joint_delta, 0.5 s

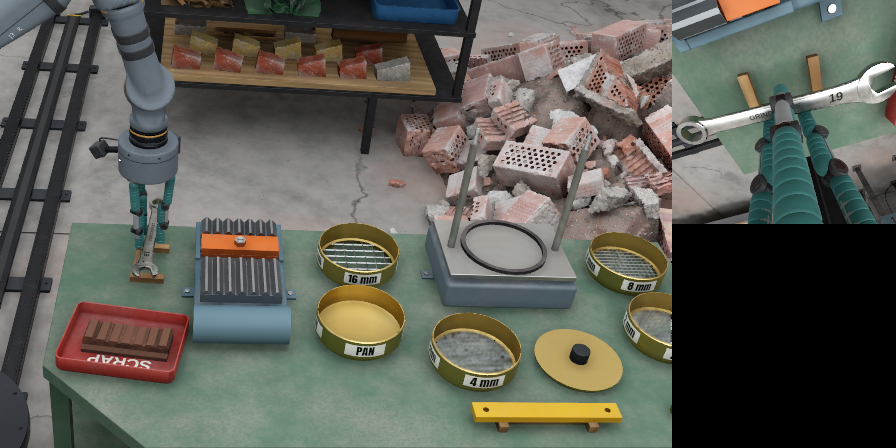R joints 52 -65 44 120 -5 19 -16, 469 -47 808, -1 0 -100, 42 -91 0, 30. Torso joints 757. Camera 544 -1446 1842, 15 81 -57, 99 -10 12

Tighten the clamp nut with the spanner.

R403596458339520751248490
